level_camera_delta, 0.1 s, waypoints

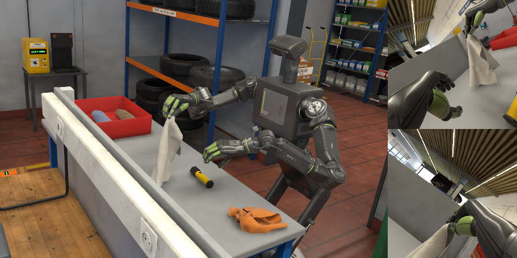R -60 522 1498, -52 67 -53, -47 -74 -47, 0, tips 16 43 125, 22 52 126, 2 47 126, -13 46 122, -28 49 109. L 128 639 1345, -47 87 15, 88 47 7, 50, tips 15 -14 125, 21 -79 125, 4 -80 125, -12 -80 121, -28 -82 110. Base. Camera 1670, 3 36 93, 100 -8 0

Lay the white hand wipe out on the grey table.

R506445524496499503500t503533485i497480491m502492496r500501500 L510490518500500500499t500501500i500499500m500500500r500500500l500499500 B500501500
